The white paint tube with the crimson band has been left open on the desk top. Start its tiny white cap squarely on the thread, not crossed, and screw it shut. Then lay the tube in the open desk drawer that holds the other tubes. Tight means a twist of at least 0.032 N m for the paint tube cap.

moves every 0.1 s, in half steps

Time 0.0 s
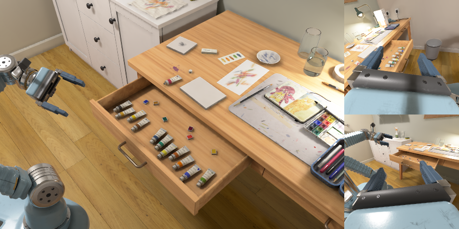C546 R429658299520507598597483482094e340652260 L427659415591520464459539417094e335666369

R500498500 L500498500
R500492500 L500492500
R500478502e500482500 L500480502e500482500
R500460502e500464500 L500462502e500464500
R500448502e500452500 L500448502e500452500
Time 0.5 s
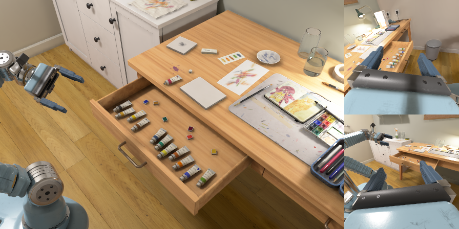C546 R429653299520507598597482482094e340649260 L427654415591520464459539417094e335663369

R500444500e500454500 L500444500e502452500
R500448502e500456500 L500448500e502454500
R500454502e500456500 L500454502e500456500
R500464500e500456500 L500464502e496458500
R500480500e500468500 L500480502e496472500
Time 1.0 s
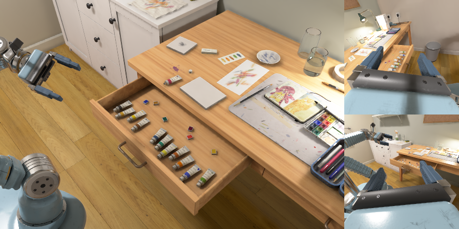C546 R429642299520507598597482482094e340638260 L427643415591520464459539417094e336651369

hold
hold
hold
hold
hold
L508504508508502502460
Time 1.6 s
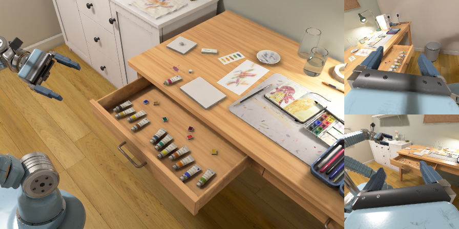C546 R429642299520507598597483482094e340636260 L427643415591520464459539417094e335650369

L521514517518502505460
L543528532536506507463
L560540546552508510500
L574552561563514514500
L579556567571518519500
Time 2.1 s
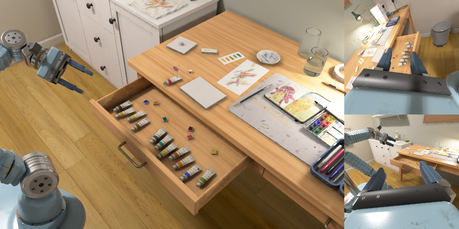C546 R429642299520507598597483482094e340636260 L438651424587538469451560437050e341644379

L583558571573524521500
L583558573573528523500
L581558573569532525500
L577556575567534527500
L575552573565538527500
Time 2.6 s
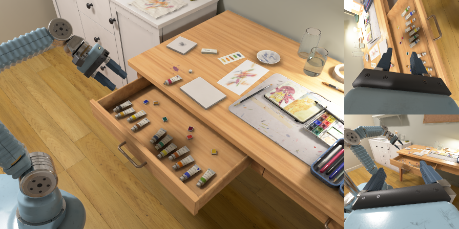C546 R429642299520507598597483482094e340636260 L458666442569570481428569494050e361634397

L573550575563542528500
L573548575557546532500
L571546575553548534500
L569544577551552536500
L565540575545552538500
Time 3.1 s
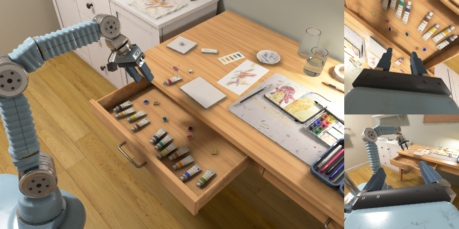C546 R429642299520507598597483482094e340636260 L477679460542591498424537553050e390633413

L565538573539550538500
L563536568533544533500
L554530560525534527500
L542524548515522519500
L529516531508510508500
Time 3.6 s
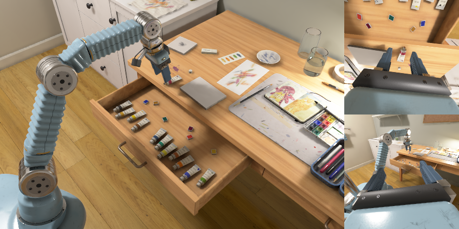C546 R429642299520507598597483482094e340636260 L491687476518598510442502581050e418642423

L517508519
L506500506
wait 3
L498496500
hold
L496492500
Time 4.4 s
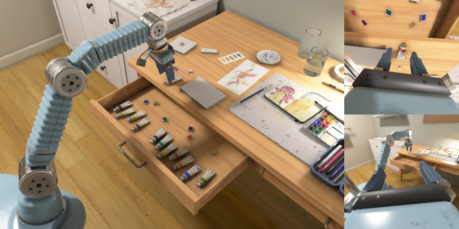C546 R429642299520507598597483482094e340636260 L494689478517598512443500582050e421645424

hold
hold
hold
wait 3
L502504504500500500488
L508514510
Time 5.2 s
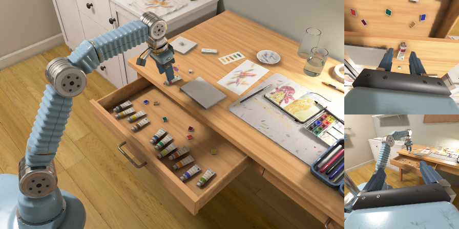C546 R429642299520507598597483482094e340636260 L494690479517598512443500582039e421645424

L513528517
L513538519
L508538512
L502530504
L500516500
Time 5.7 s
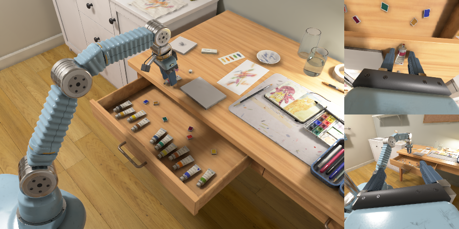C546 R429642299520507598597483482094e340636260 L497698482517598511443500582038e424647426

L498506500
L498500500
hold
hold
L498496500500500500484
hold
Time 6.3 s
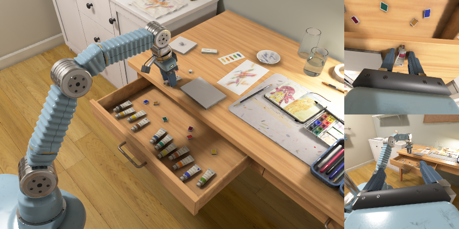C546 R429642299520507598597483482094e340636260 L497699482517598511443500582037e424647426

hold
hold
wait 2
L498488496
L496482492
L495472482502504498500
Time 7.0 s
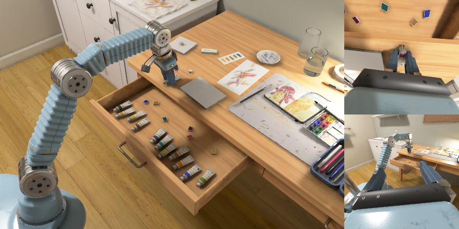C546 R429642299520507598597483482094e340636260 L497698482517598511443500582023e424647426

L489464468502512496500
L484458443502522492500
L479454425504532488500
L472456403507544486500
L466460389509552484500
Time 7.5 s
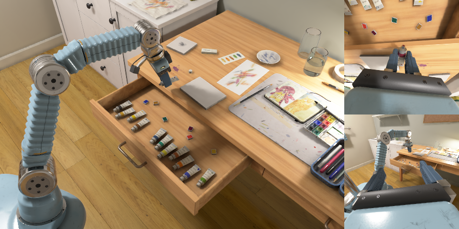C546 R429642299520507598597483482094e340636260 L493689467527596510462501593023e409638419

L465462381513556480500
L467462379515556479500
L465460377517556479500e391486464
L463460378517554481500e399494468
L461458378519554479500e399502474
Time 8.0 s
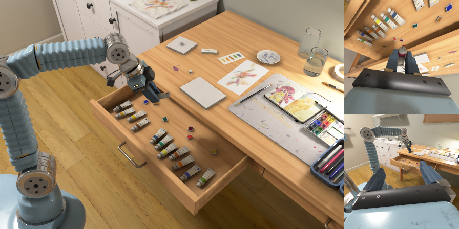C546 R429642299520507598597483482094e340636260 L485680437547588506508490599023e381633410

R498496502500500498460 L461456380521554479500
R504498508498498494460 L460454382523550479500
R511498518499494486460 L460452382525548477500
R527500535497488474468 L458450382527548477500
R540500550495482462500 L458450382529548475500
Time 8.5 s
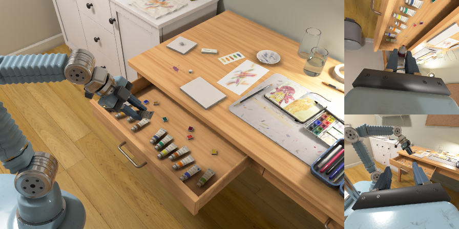C546 R431642302516506598595473486050e344635260 L475670407564577500544464582023e358637407

R557504568496478448500 L458448384531544475500
R565504581498474438500 L456448386531542475500
R571504587499472434500 L456446388533540475500
R569504585501472434500 L454444386533540475500e466520499
R559502572504476442500 L454444388535536475500
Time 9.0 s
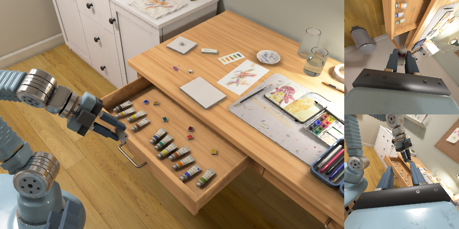C546 R448644322496506600571430507046e370634265 L464658379578562494557434548023e346643408

R546502556504480452500 L452444390535534475500
R531500537503488468500 L458450396531530477500
R519498525503492480500 L466456403525524481500
L477466419519516485500
L484474437512512490500
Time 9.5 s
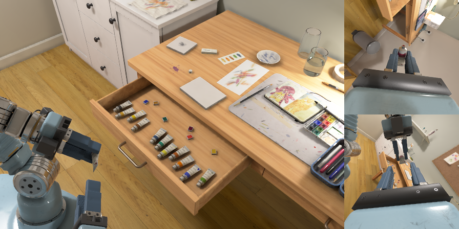C546 R456645331486505599549414511046e384637269 L455647354586550490551415517023e343644404

L492484460
L497492478500504498500
L500496490
hold
R498498502
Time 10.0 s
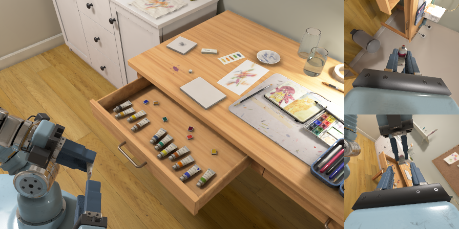C546 R456644331487505599549414511046e384637268 L454645348587548488549414513023e345643403

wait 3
R498496500
R496494500
hold
hold
R498496502
hold
hold
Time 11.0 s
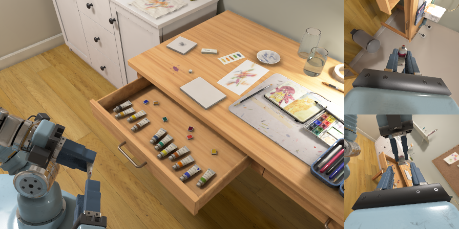C546 R455644331487505599549414511046e383637268 L454645348587548488549414513023e345643403

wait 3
R498498510500498498492
R497498520498498498500
R495498534
R492498544496498500500
R492498544
